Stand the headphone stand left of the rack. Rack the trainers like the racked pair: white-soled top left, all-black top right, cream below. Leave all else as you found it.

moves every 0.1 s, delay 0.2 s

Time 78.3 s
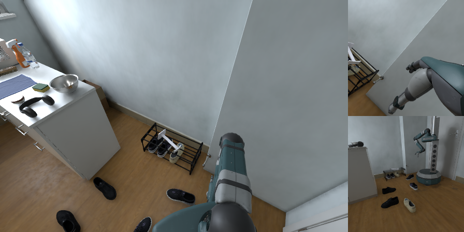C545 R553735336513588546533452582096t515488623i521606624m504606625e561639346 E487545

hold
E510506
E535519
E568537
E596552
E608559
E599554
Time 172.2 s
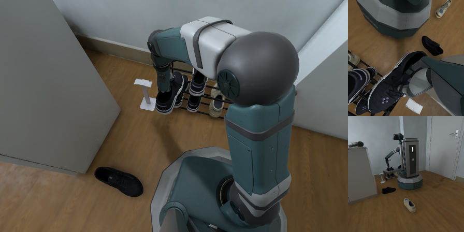C563 R495641367519579558473561425014t515532624i520561625m504562625e527542289 E520563

R517508555
R516508551501499500500
R514507545
R512507539501498500500
R510510532
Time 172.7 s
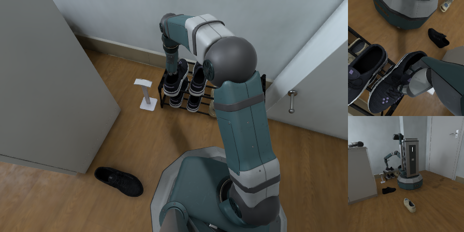C563 R503645397519579558474561425014t515532624i520561625m504562625e527562311 E520563

R508513524
R505514514
R502513506
R500508502
hold
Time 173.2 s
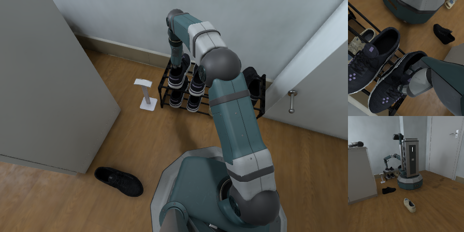C563 R507652410518579559475561425014t515532624i520561625m504562625e527574319 E520563

hold
hold
Rt500507498i500496499m500497499
Rt500501500i500499500m500499500
Rt500498500i500502500m500502500
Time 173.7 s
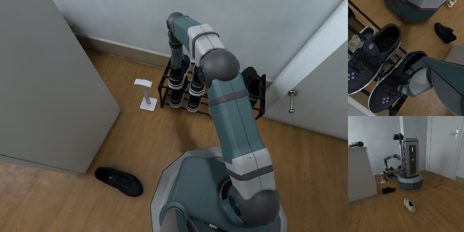C563 R507653410518579559475562425014t515532624i520561625m504562625e527574320 E520563

Rt500496500i500504500m500504500
Rt500490499i500510499m500510499
Rt500488500i500514499m500513499
Ri501514499m500513498
Ri501506500m500505500
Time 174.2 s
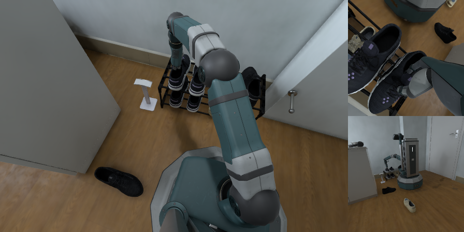C563 R507653410518579559475562425030t515524624i520569625m504570625e527574320 E520563

Ri500500501m500500501
Ri500497501
R499496497500499500500m500498500
R497488491
R495476484500499500500
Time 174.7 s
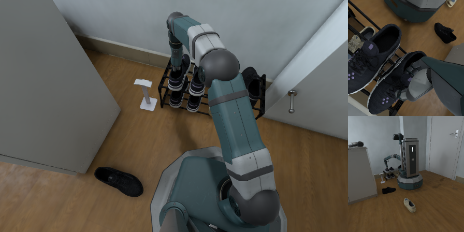C563 R507653410518579559475562425045t515517624i521577625m504577626e527574320 E520563

R494465478500498500500
R492456476
R491452476499501500500
R485463471499506500500
R477487461499511500500
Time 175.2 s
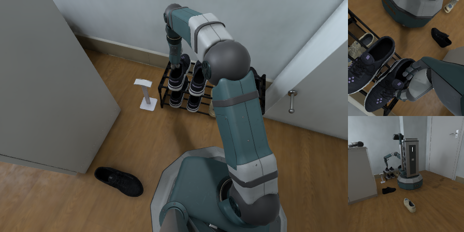C563 R504637401516579560477562425044t515517624i521576626m504576625e528558309 E520563

R471506453499515500500
R469515450499516500500
R469516450499517500500
R469518451499517500500
R469518452500517500500
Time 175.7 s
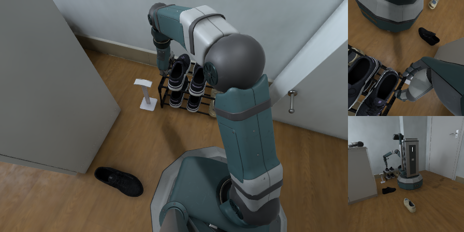C563 R492634379529579554460561431044t515517624i521576626m504576625e523548296 E520563

R468518452500517500500
R468519452499518500500
R468519452499519500500
R469519453499519500500
R468519453500519500500
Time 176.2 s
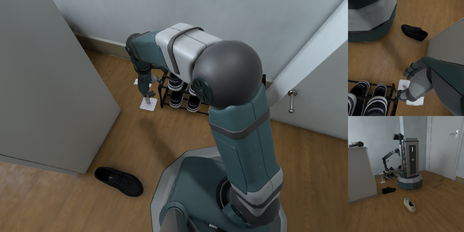C563 R476644353544580541441560447044t515517624i521576626m504576625e516545287 E520563

R468520453500520500500
R467520454500520500500
R467521454500520500500
R467521455500521500500
R467521455500521500500
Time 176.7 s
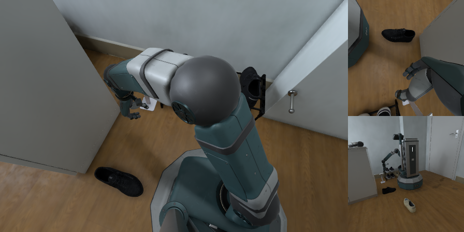C563 R459654328555580523426560470044t515517624i521576626m504576625e507547280 E520563

R466520456500521500500
R465520457500521500500
R465520457500521500500
R466519459500520500500
R467518461500518500500
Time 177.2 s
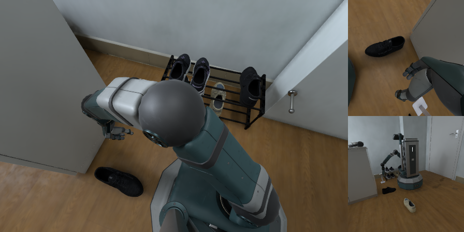C563 R443664306560580503420560496044t515517624i521576626m504576625e497551276 E520563

R470515466500516501500
R473513470500514501500
R476512474500513500500
R479511478500511500500
R483508482500509501500
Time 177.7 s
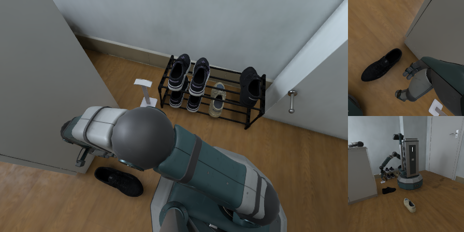C563 R427672286558580485423560520044t515517624i521576626m504576625e486560269 E520563

R486506485500507501500
R490504490500505500500
R496502496
R499500499
hold
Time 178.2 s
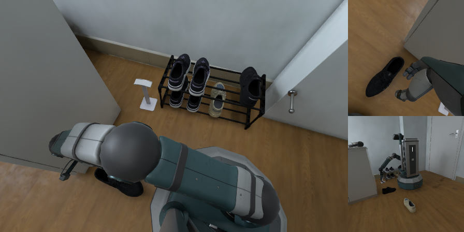C563 R418677277556579476427561532044t515517624i521576626m504576625e481565265 E520563

hold
R497512496
R493526491500499500500
R492535487500498500500
R492536486500498500500
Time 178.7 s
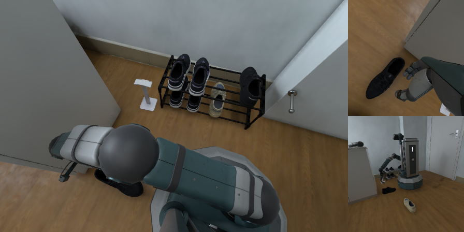C563 R417682275556579476427561532044t515517624i521576626m504576625e478569265 E520563

R497537486500498501500
R503536487
R510531490
R515527492
R515521494
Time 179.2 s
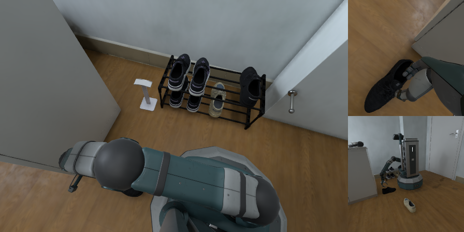C563 R417700269556580477426560530044t515517624i521576626m504576625e472580262 E520563

R514518495
R511514496
R508511496
R504506498
hold
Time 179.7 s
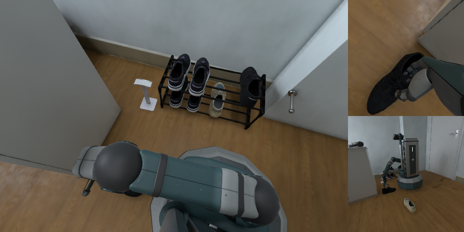C563 R423709266556580477426560530044t515517624i521576626m504576625e472581262 E520563

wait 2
Rt500505500i500494500m500495500
hold
Rt500505500i500494500m500495500
Rt500504500i500494500m500495500
Rt500504500i500494500m500495500
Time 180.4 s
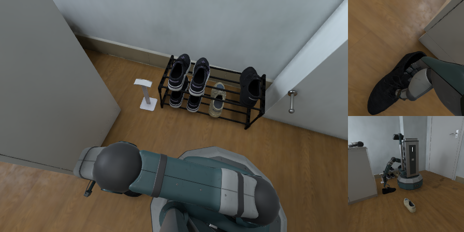C563 R423710266556580477426560530036t515521624i521572626m504573625e471582262 E520563

Rt500504500i500494500m500495500
Rt500505500i500494500m500495500
Rt500505500i500499500m500495500
Rt500505500m500495500
Rt500501500i500497499m500499500
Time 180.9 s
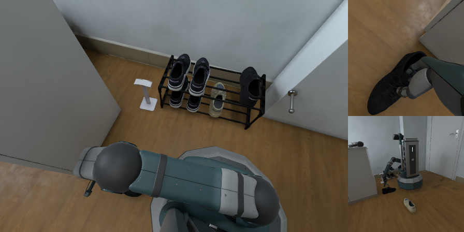C563 R423710266556580477426560530023t515526625i521564626m504565625e472582262 E520563

Rt500506498i500492498m500499499
Rt501510497i500489497m500497498
R501494500t501511497
R500484500m500496498
R499471500t501511497
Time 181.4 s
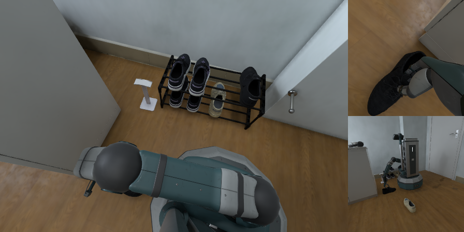C563 R424709266556580477426560530017t515530624i522561625m504563625e472581262 E520563

R499460500i499492498m500496499
R500454500t501513496i499491497
R500453500t502514496i499490497m500495498
R500455500t502515496m500494498
R499459500t502514496
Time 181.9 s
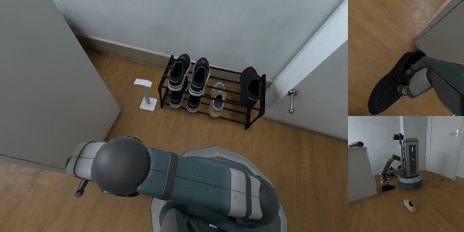C563 R423690266555580477426560530016t515530624i521561625m504563625e478567260 E520563

R500464500
R500469500
R500477500
hold
hold
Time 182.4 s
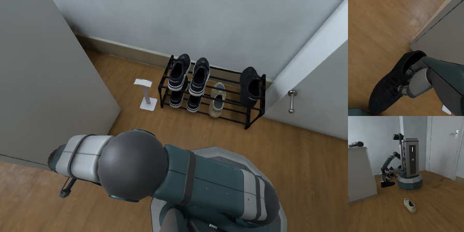C563 R423673266555580477426560530016t515530624i521561625m504563625e485558259 E520563

hold
hold
R510490508500496500500
R520480517500493500500
R529471524500490500500
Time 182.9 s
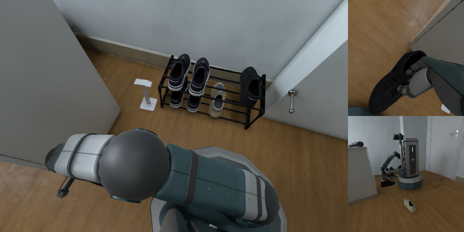C563 R425671267556580479425560528016t515531624i521560625m504563625e486556260 E520563

R533468527500489500500
R536464529500488500500
R537463531500488500500
R538464531500488500500
R539465532500487499500
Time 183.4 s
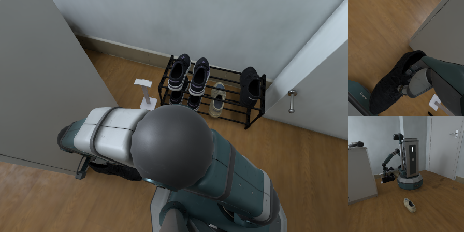C563 R440657279558580489421560515016t515530624i521560625m504562625e499546262 E520563

R540467532500485499500
R540469532500484499500
R541470533500484500500
R541472533500484500500
R543473533500484499500
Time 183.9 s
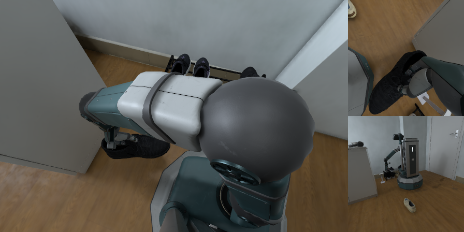C563 R463638298559580506420559493015t515530624i521560625m504562625e521533263 E520563

R544475534500484499500
R545477534500483500500
R546479534500482500500
R546482534500482499500
R547484536500483499500
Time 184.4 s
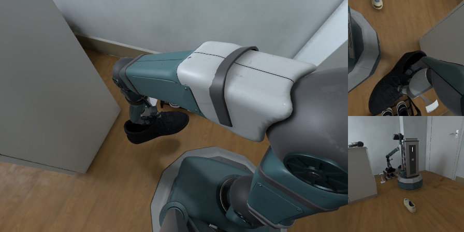C563 R483627314556580522424560473015t515531624i521560625m504562625e533530261 E520563

R547487536500484500500
R548491536500484500500
R548494536500484500500
R549496537501484500500
R550499536501485500500
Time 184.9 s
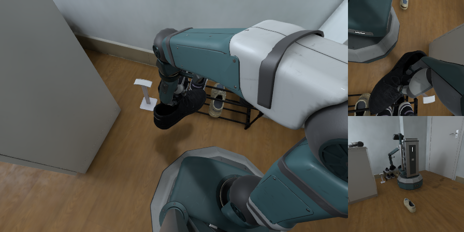C563 R510621335546580539437560450015t515531624i521560625m504562625e542528261 E520563

R550503536500486500500
R550506536500486499500
R550508535501487500500
R551511534501487500500
R550514534501488500500
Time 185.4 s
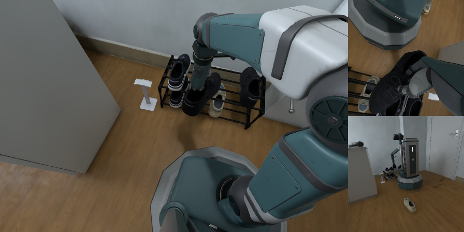C563 R535623353536579550452561437015t515531624i521560625m504562625e545530268 E520563

R549518532500489500500
R549520532500490500500
R549521532501490500500
R547521531501490500500
R540522531501491500500
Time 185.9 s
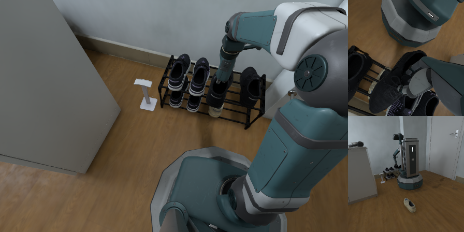C563 R560632370526579556466561428015t515531624i521560625m504562625e551535283 E520563

R532523532501493500500
R522524531
R514524529501499500500
R508523523
R505522516
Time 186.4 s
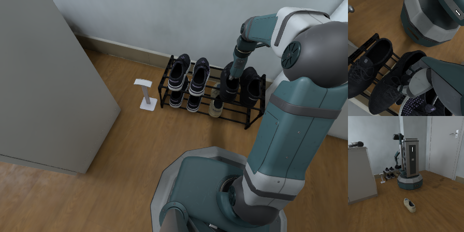C563 R574644386520579558474562426015t515531624i521560625m504562625e557545299 E520563

R503519509
R501515504
R500508501
R500502500
hold
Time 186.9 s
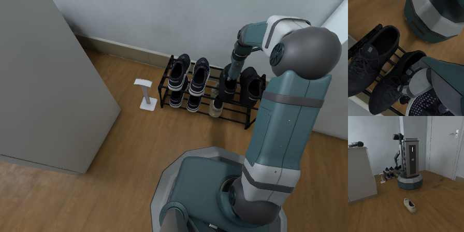C563 R576653390520579558474562426015t515531624i521560625m504562625e558551306 E520563

hold
R500500500t502511497i500493498m500496498
Rt501504499i500498499m500499499
Rt500499500i500501500m500501500
Rt500497500i500503500m500503500
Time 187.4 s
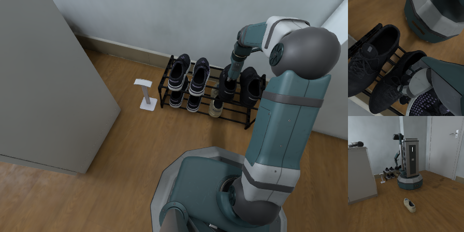C563 R576653390520578559474562426016t515530624i521561626m504563625e558551306 E520563

Rt500495500i500504500m500505500
Rt500484500i500519499m500513500
Rt500480500i500526498m500520499
Ri500520499m500519499
Rt500492500i500507500m500510500
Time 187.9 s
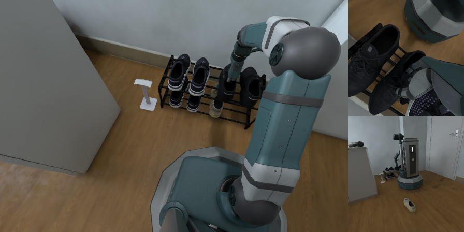C563 R576653391520578559474562426047t515516624i521580625m504577625e558551306 E520563

Ri500499501m500502501
hold
Ri500498500
R500498499
R499492494
R497484489
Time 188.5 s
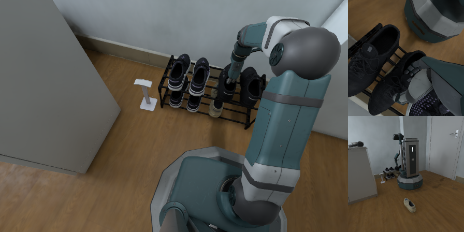C563 R576653391520578559474562426063t515508624i521586625m504586626e558551306 E520563

R495475483
R494470480500499500500
R495466483
R496467489
R498470493
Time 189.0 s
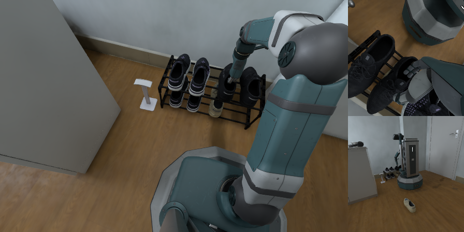C563 R574642383520578559474562426062t515508624i521585625m504586626e556542295 E520563

R499474495
R499478497
R499483498
R500491499
hold
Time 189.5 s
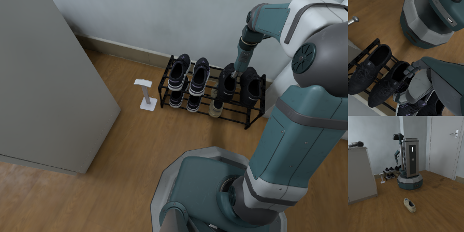C563 R573628380520578559474562426062t515508624i521585625m504586626e555538289 E520563

R500500500
hold
B499500500
B493500505
B481500513
B466499523
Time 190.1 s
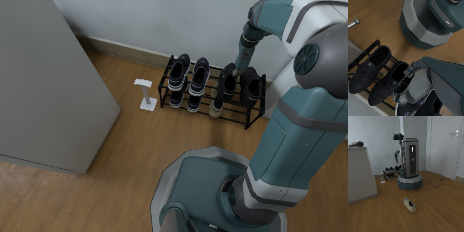C563 R573627380520578559474562426062t515508624i521585625m504586626e555538289 E520563

R499499500 B453499532
B444498538
B438498542
B436497544
B438498542
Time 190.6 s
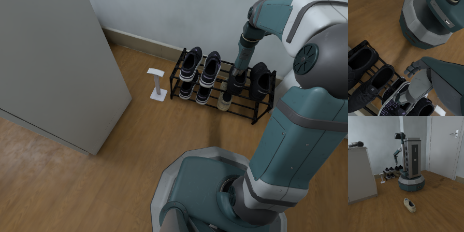C563 R573627380520578559474562426062t515508624i521585625m504586626e555538289 E520563

B443498538
B451498532
B461499527
B475499516
R501500500 B489500506
